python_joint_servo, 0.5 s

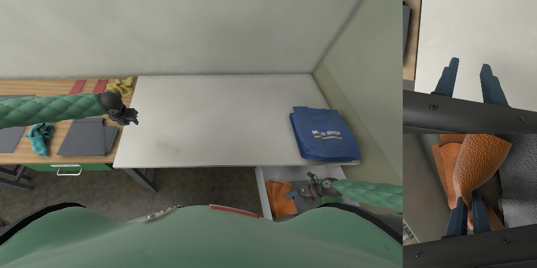R joints 15 79 -81 104 115 -23 -15, 308 -482 742, 0 54 -84, 0 -84 -54, 9. L joints 71 69 -103 123 52 -62 66, 610 351 1003, 26 0 -97, 0 -100 0, 33. Torso joints 929. Base. Head 0 58. Camera 128 -1 1673, 52 0 -85, 0 -100 0
right.servo_j([0.254, 1.384, -1.410, 1.813, 2.009, -0.395, -0.265])
right.gripper.move(0.009)
left.servo_j([1.245, 1.197, -1.790, 2.147, 0.906, -1.086, 1.144])
left.gripper.move(0.033)
torso.move(0.929)
base.move(0.000, 0.000, 0.000)
head.move(0.001, 1.013)

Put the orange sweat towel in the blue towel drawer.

right.servo_j([0.195, 1.359, -1.353, 1.731, 2.186, -0.442, -0.461])
right.gripper.move(0.005)
head.move(0.002, 1.013)
